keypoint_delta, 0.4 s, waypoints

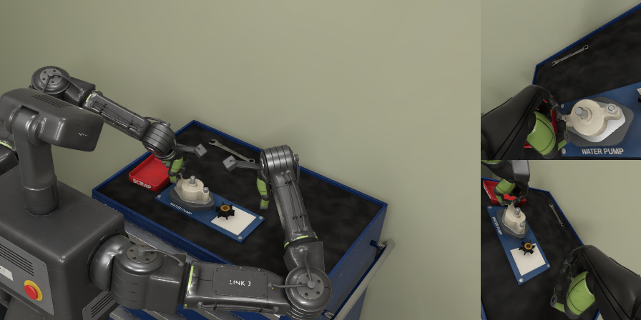R 115 1014 1216, 0 100 -1, 3 1 100, 9, tips 17 30 106, 18 64 108, 6 43 74, -10 40 66, -21 39 60. L -105 1093 1391, 0 100 0, -25 0 -97, 1, tips 18 -34 105, 19 -58 108, 7 -43 64, -10 -40 58, -21 -40 52. Base. Camera 2111, 3 59 81, 100 -6 0

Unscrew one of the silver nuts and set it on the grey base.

R500500501500500495501500504t500500500i500500500m500500500r500500500l500500500 L500498498507500505493500497t500497498i501505497m500499498r500499499l500499499 B500500500
